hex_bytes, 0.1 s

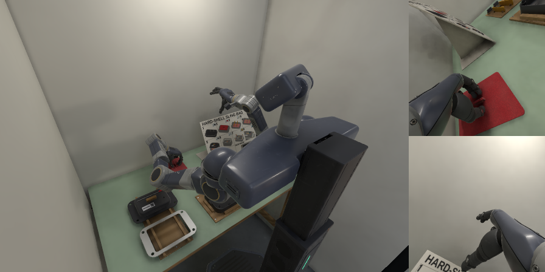R 81 429 1047, -42 71 56, -40 -70 58, 96, tips 15 -12 123, 24 105 124, 6 106 125, -10 40 67, -22 39 60. L -154 804 949, 0 100 0, -82 0 -58, 26, tips 15 -26 125, 24 -67 125, 6 -67 125, -10 -40 66, -22 -39 60. Base. Camera 1623, 1 53 85, 100 -3 0

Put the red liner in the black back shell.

800800800800800800000800800800800800800800800800800800800800800800800800800800800800D98800800800800800800800800800800800800800800800800800800
